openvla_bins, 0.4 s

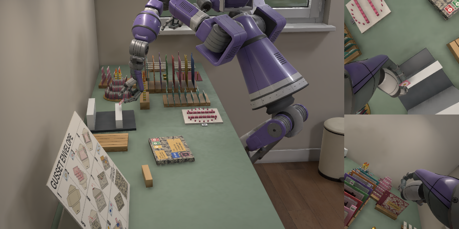R 8 -444 2328, -34 88 33, -94 -29 -19, 0, tips 33 78 94, 28 110 121, 5 40 64, -10 38 59. L -208 -74 1864, -73 67 16, -67 -65 -36, 14, tips 15 -33 125, 23 -62 126, 6 -62 126, -10 -40 66. Base. Camera 730, -1 -93 -37

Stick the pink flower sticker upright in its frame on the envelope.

128 128 128 128 128 128 0 128 128 128 128 128 128 128 128 128 128 128 128 169 150 73 129 130 117 12 128 123 126 128 130 128 128 131 127 128 128 127 128 128 128
